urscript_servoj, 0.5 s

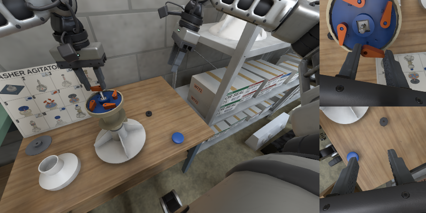R joints 109 62 -92 96 -68 88 -35, 460 -265 319, 10 31 -95, 95 -32 0, 48. L joints 102 9 -88 71 -80 98 -137, 488 6 295, 0 -1 -100, 33 94 -1, 36. Torso joints 342. Base. Camera 112 -37 517, 63 -32 -71, -45 -89 0
servoj([1.9037, 1.0787, -1.6133, 1.6776, -1.1903, 1.5331, -0.6071]) # right
rq_move(144) # right
servoj([1.7877, 0.1645, -1.5293, 1.2427, -1.3898, 1.7050, -2.3866]) # left
rq_move(171) # left
set_torso([0.342])
set_base([0.000, 0.000, 0.0000])

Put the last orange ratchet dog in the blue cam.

servoj([1.7528, 0.1819, -1.5453, 1.2831, -1.4182, 1.6637, -2.3791]) # left
rq_move(255) # left
